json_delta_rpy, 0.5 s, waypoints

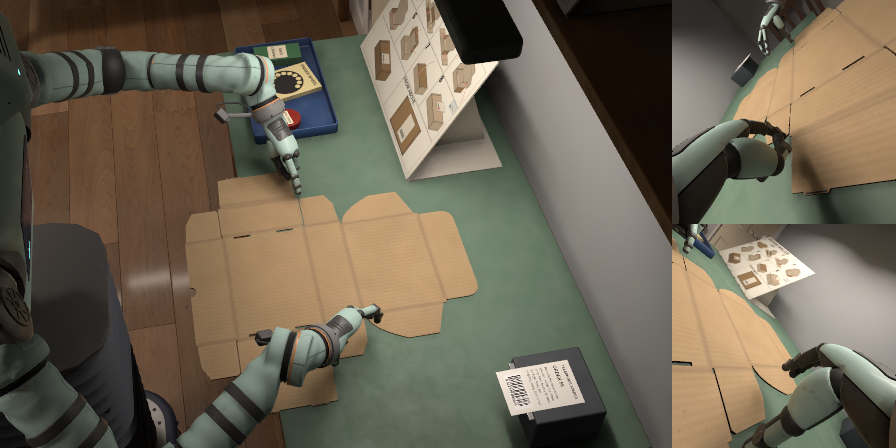R 579 -167 840, 29 21 -93, 76 54 36, 81, tips 13 -10 103, 18 85 106, 3 85 105. L 530 246 814, 3 -6 -100, -49 87 -7, 0, tips 27 -65 79, 25 -90 103, 5 -34 54. Base. Camera 399 -1007 2095, 12 65 -75, 98 -19 -1

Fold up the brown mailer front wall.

{"right": {"position": {"x": -64.7, "y": 71.3, "z": 20.2}, "rotation": {"roll": -6.0, "pitch": 7.5, "yaw": 3.7}, "grip": 0.99, "thumb": {"thumb_x": -1.0, "thumb_y": 3.0, "thumb_z": 1.0}, "index": {"index_x": 0.1, "index_y": 0.3, "index_z": 0.1}}, "left": {"position": {"x": 34.0, "y": 6.4, "z": 17.4}, "rotation": {"roll": -13.1, "pitch": -6.3, "yaw": -9.9}, "thumb": {"thumb_x": 0.0, "thumb_y": 0.1, "thumb_z": 0.0}, "index": {"index_x": 0.0, "index_y": -2.0, "index_z": 0.0}, "middle": {"middle_x": 0.2, "middle_y": -0.1, "middle_z": 0.2}}, "base": {"forward": -0.1, "left": 0.1, "turn_left": 0.0}}
